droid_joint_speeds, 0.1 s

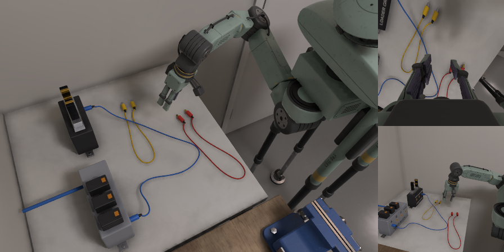R joints 94 104 -62 122 103 -98 92, 592 -204 117, 25 -15 -96, -84 -53 -13, 44. Torso joints 580. Base. Camera 804 406 877, -25 -52 -81, -93 35 7

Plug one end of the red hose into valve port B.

[0.19, 0.03, 0.08, 0.29, 0.37, -0.11, 0.74, 0.64, 0.000, 0.000, 0.000, 0.00]
